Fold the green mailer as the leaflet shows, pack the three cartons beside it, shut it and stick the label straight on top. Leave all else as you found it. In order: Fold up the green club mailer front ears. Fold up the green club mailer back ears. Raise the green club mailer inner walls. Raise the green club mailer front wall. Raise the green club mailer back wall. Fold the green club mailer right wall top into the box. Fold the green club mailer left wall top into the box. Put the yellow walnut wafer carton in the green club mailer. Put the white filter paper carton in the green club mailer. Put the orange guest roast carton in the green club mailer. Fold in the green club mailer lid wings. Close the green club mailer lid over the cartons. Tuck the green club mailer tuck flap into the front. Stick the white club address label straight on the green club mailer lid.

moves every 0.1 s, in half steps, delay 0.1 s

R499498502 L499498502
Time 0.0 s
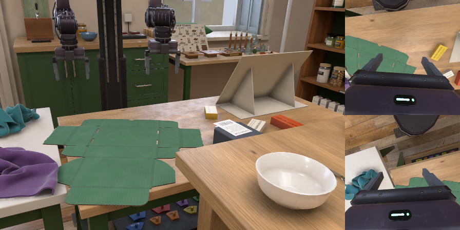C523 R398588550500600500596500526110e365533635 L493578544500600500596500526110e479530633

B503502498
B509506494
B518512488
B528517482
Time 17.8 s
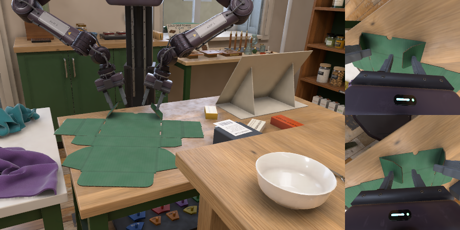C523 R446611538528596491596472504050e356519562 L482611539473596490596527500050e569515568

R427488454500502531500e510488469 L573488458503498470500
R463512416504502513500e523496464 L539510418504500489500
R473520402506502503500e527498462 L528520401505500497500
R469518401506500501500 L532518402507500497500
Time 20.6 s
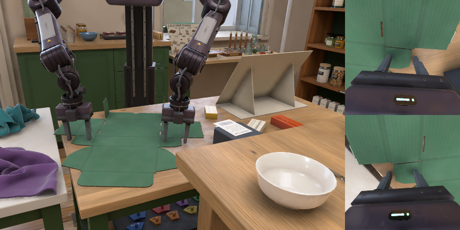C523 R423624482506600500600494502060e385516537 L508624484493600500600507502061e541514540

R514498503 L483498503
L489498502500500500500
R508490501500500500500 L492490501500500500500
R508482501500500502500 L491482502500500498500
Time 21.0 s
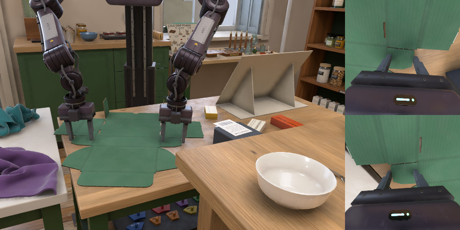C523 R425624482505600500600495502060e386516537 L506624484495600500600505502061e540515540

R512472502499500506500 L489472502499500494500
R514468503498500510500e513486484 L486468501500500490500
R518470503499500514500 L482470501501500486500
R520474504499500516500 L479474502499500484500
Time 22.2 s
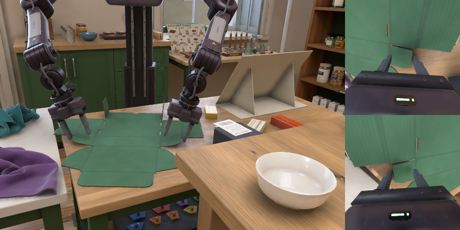C523 R424621482535594501594465502060e376516540 L507621484465594500594535502060e548515544

R516470503499500459500 L486468501499500540500
R516456503501500464500 L483458503499500536500
R526452505502500478500 L473452503500500522500
R538456505501500494500 L460454505501500506500
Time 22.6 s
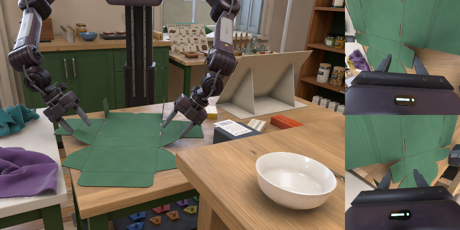C523 R427614482561580501580439502060e373516543 L504614484440580499580560502060e551514546

R554464504499500508500 L447464502499500492500
R562478505499500518500 L436480503499500482500
R566496504492502523500e521502488 L433498502492500478500
R564514504486502522490 L435512502486498479490
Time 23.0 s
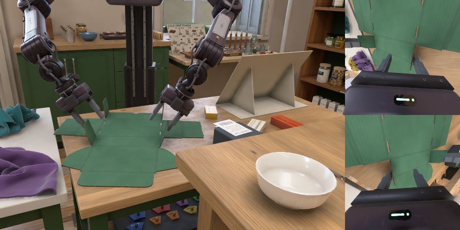C523 R439607482554584500584446502060e372516543 L491607483446584498584554501060e553514547

R550528505489500516500 L448528505489498482500
R536536505492500511500 L465536504494500489500
R524538502495500507500 L475538502497500493500
R516536503499500506500 L484536501499500496500
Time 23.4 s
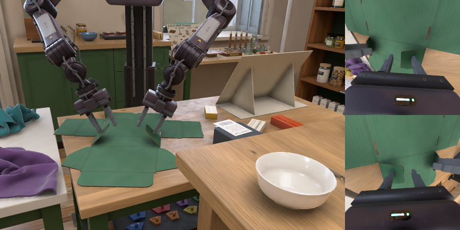C523 R450614483544590493590456506050e378519542 L481614484456590492590544498050e547518547

R508526503 L491528502
R504516503 L495516503
R500508502 L499506504
R498498502500502502500 L502498502499500496500
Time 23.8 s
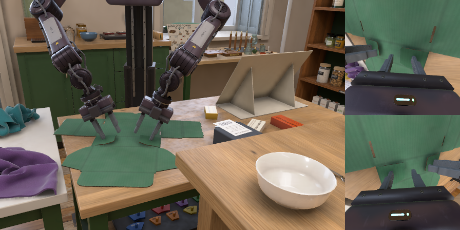C523 R452619483542590493591458506050e383521542 L479619483458590491591542498050e542520546

R489470502497502514500 L509470504499498484500
R475442502497502530510 L524440502497496471510e525472486
R439440501497504540500 L561440501497496461500
R407458509498504544500 L594460511500496455500
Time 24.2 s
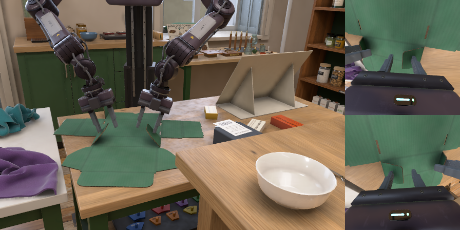C523 R447611483528596491596473505050e380519541 L483611483473596489596527499050e546517545

R423488545503502529500e467486504 L575488548503496470500
R454512583506502511500e457502525 L543512585506500489500
R445524590507500505500 L550522593509500496500
R423522575508500503500 L573522576509500498500
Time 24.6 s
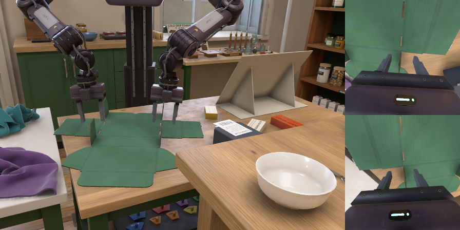C523 R432611494510599492600491503060e371516543 L498611496491599492600509501060e554514548

R409520554508500501500 L589522557506500499500e552482538
R401522541508500501500 L598522544506500499500
R398522536506500501500 L600522541509500498500
R406520536506500501500 L593520537507500497500
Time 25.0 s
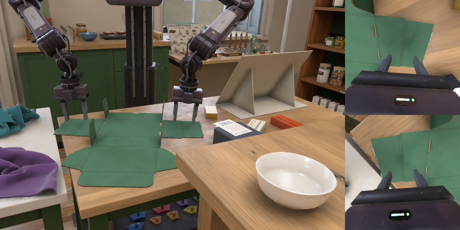C523 R411616506508600498600492502060e358514552 L519616508493600497600507502060e567511558

R443512524 L556510525
R480502509 L519502510
hold
hold
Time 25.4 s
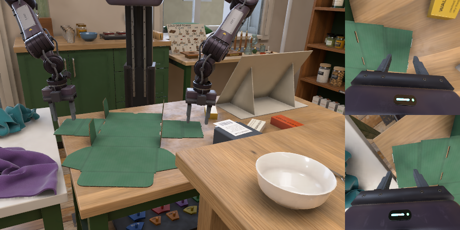C523 R401618510507600500600493502060e351511558 L529618512493600499600507502060e572508563

hold
hold
L499496504
R501498504 L499496504
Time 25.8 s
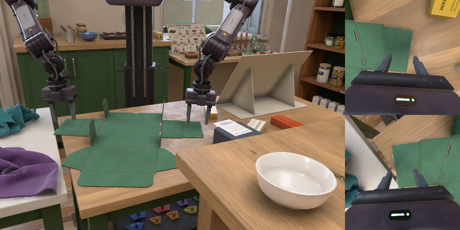C523 R401618509507600500600493502060e352511558 L529618512493600500600507502060e572508563

R501498504
hold
hold
R500518510 L496518511502500500500
R501534518502500502500 L494536521
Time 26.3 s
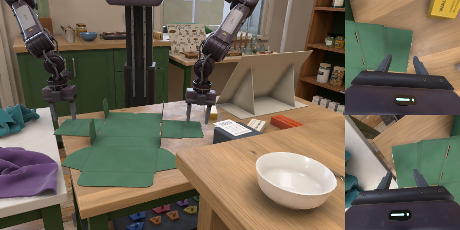C523 R401618510507600500600493502060e351511558 L529617512493600500600507502060e572508563

R501530514 L495532517
R505514505 L495516505
R510506502 L490506500
R514502503e508500489 L484500501
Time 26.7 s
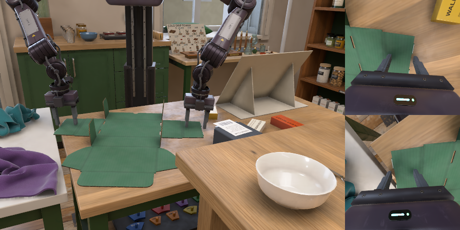C523 R402624512506600501600494502060e354514558 L527624515493600501600507502060e570511563

R512498502 L484500501500500502500
R510496502 L492496501
R510484502499500504500 L492486501499500496500
R512472500498500510500 L489472502500500490500
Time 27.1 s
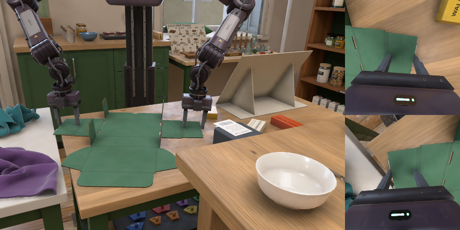C523 R403624512505600501600495502060e354514557 L526624515494600501600506502061e569512563

R516462501499500516500 L483462503501500484500
R522458502500500520500 L478458500500500478500
R530458501500498522500 L470458499500500478500e468504462
R535460500500498520500 L465460500500502480500e463504459
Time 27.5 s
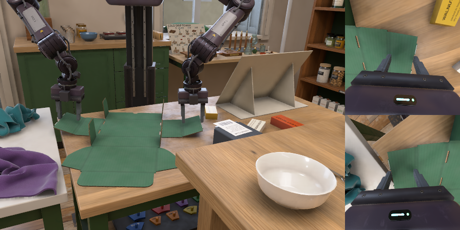C523 R405617512492600500600508501061e357514553 L524617515508600501600492503061e567512560

R540462501499500518500 L460462499499502482500e457508460
R538468501499500516500e550504458 L462468499501500486500e457506460
R518480501499500506500e525492472 L482480501501500494500e480498476
R498496500499500494500e489486496 L502496502499500506500
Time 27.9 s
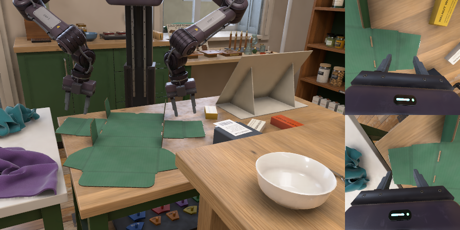C523 R412609512477597500597523502060e367515545 L517609514522597501597478502060e559513551

R473514505502500478500e446482527 L527512507500500522500
R454526506503500464500e420482559 L546526506499500536500
R453536504500500455500 L548536503498500544500
R457542500499500451500 L540542501499500549500
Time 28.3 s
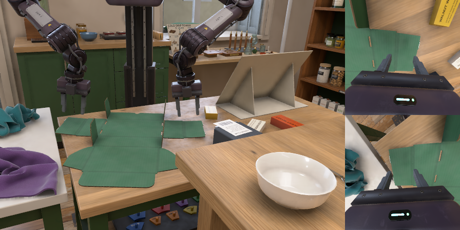C523 R408612512492600501600508502060e357512551 L522612515508600501600492503060e568509558

R472540497498500453500 L527542499498500546500
R487534496500500457500 L513534496496500542500
R498518498500500467500 L502518498498500532500
R506502501498500477500 L494502501500500524500
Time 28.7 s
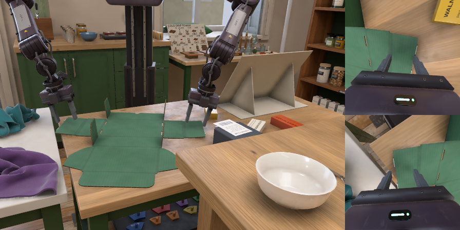C523 R402620512526597502597474502060e348510561 L527620515474597500596526502060e574508567

R510492502498500479500 L489492502498500522500
R511486504500500476500 L487486504498500522500
R509468504500500467500 L489468502499500530500
R510448500499500461500 L490448500499500538500
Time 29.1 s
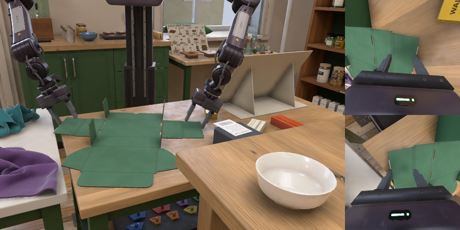C523 R403619512543590501590457502060e347510564 L526620515457590499590543502060e575508569

R516438501500500467500 L486438501500500535500
R526432503498500477500 L475432502498500522500
R546420504487500492500 L453420504486500508500e529464530
R566414508475500504490 L434412506474500497490e536452539
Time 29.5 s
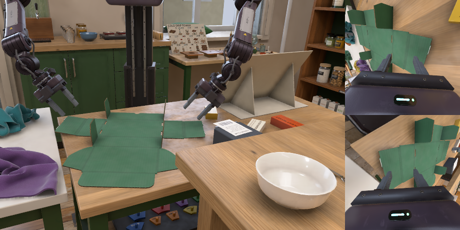C523 R407606512563578501578437502060e342506568 L522607514437578498578563501060e579504573

R577424510479500504500 L422422506478498496500
R582444505492502501480 L416442501492498499480
R590466498e519520473 L411466496
R594484497 L406484493
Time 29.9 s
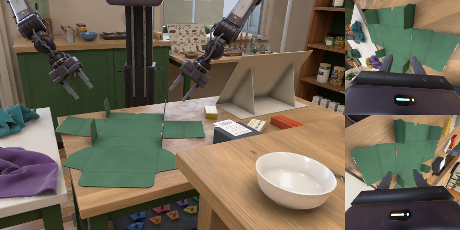C523 R424590514561578490579439510051e339502572 L505590515439578487579561494045e583498578

R596498499501498496500 L405498497499502504500
R591510504499498492500 L408508503499502508500
R580518507499498492500 L420520506501500508500
R562522507499498494500 L438522505501500508500
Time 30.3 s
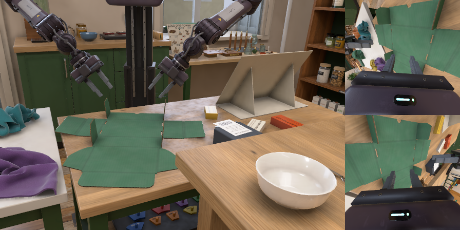C523 R445590512564576491577437510040e346511565 L485590514436576488577563493040e577507572

R491498504499502504500 L508496501499500496500
R416468501499504518520 L583468503500498480520e537448511
R380470500499504526500 L619470504499496473500e545432518
R378494502499504528500 L623494506501496474500
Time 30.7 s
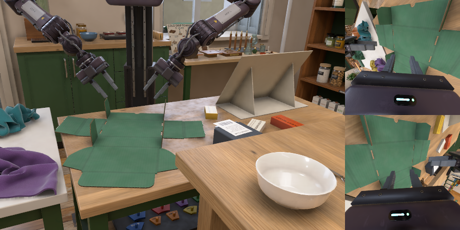C523 R443589513561579490580440510040e346510566 L486589514440579488580560494040e577506572

R384524499500504531500 L615526505501496470500
R399542498500502535500 L599544502502496466500
R432518504497484538500 L566518506506496465500
R471476515497462540500e512490459 L530476516510496465500
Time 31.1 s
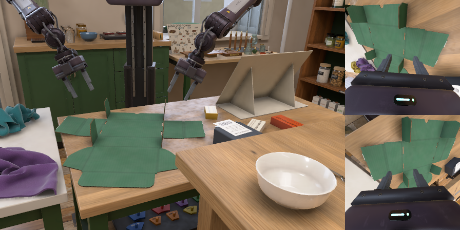C523 R418593513540591488592461508060e340502569 L511593515460591487592540497060e582498575

R511458539491440539500 L489458539508496467500
R541462562483422536476 L458462563501498470470
R572478564475422528500 L443484577490498476500
R592494551466430518500 L439508578481498484500
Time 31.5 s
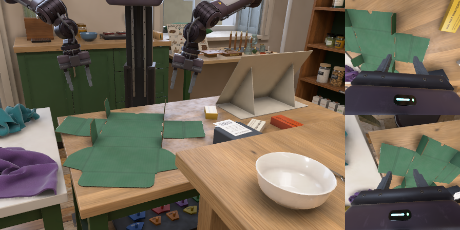C523 R419587520517598492587489549060e343502561 L510587522483598491599517501060e580499571

R601508547465434514500 L441528579476498487500e484540509
R597514546465438512500 L448538574474498489500e485534516
R574522540470448509500 L463538558479498492500e492520509
R547528533479462506500e512502488 L478536543485498493500e495504485
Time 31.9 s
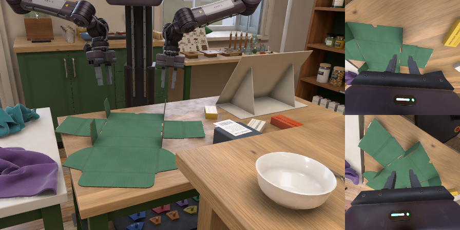C523 R440588531513595473551516585036e354511555 L498592539495596474600506501030e577507573

R535530531481468505500e511488476 L482534533487498496500
R531530528481468505500e520480459 L486532530487498496500
R531536532481466505500e537478442 L496522520491500496500e483504468
R528542534481464505500e555484435 Le495504495
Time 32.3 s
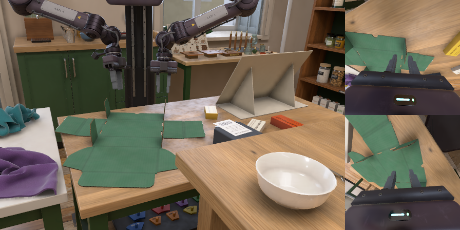C523 R449595538517591463524533591036e358511549 L493600548500593464600501502030e573508566

R526544535479464506500e572494440 L501500504500500500500
R520532526483472505500e562500459
R508514512492486501500e530500483
hold
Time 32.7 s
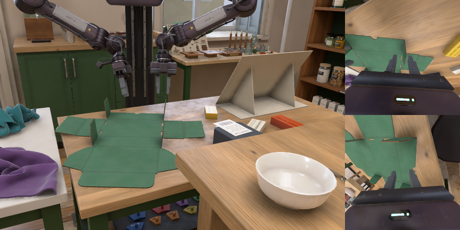C523 R455604545524586455499546589036e372509537 L494601548501593463600500502030e573508565

R497500504
hold
R491488496504510499524 L508494491502500500530e512494514
R474468487511530496500 L525482474508500503500e528484538
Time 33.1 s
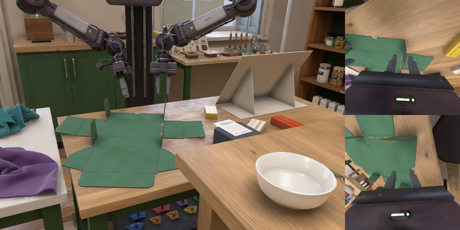C523 R455604545525586455498547588036e373509537 L494601548501593463600500502030e573508565

R459458478518542493500e411508573 L541476463512500502500
R439470464520548491500e410506589 L558482452514500501500
R419488453520552491500e424504592 L568494439516502503500
R408500447522556492500e445502579 L573500432516502503500
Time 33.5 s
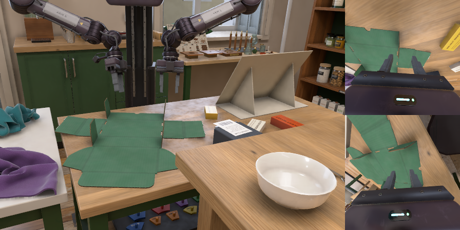C523 R446597539517590460526535590045e356510551 L502597540499595470600502502059e579504573

R407502442522558492500e464502561 L576500431518500501500e509478496
R407500444524558492500e477498538 L576500431518500503500
R406498446524558492500 L573504432516502503500
R407498444522558492500 L561528442516502503500
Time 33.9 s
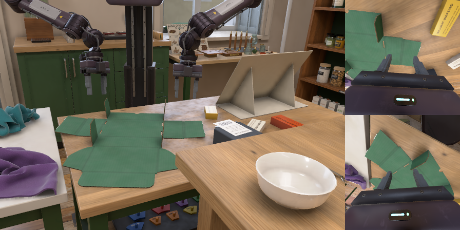C523 R426597527507595471564518574060e346510565 L519597524496598483600504502060e581498572

R408502445524558492500 L544560457516500503500
R421526453524558492500 L525582476516500503500
R439558464522558492500 L508592491514502501500
R465584481522558492500 L500564502510502500500
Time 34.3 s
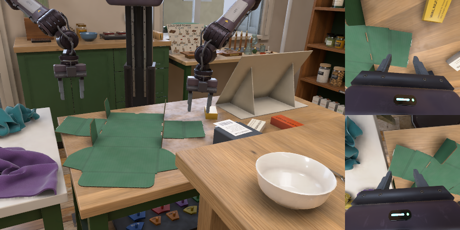C523 R406600515504599487592502540060e344508565 L530609514493600495600507502060e577503566

R487596494522556492500 L499524504
R500578502515538495500 L502514502
R503550505 L499526504
R502528500 L497526504
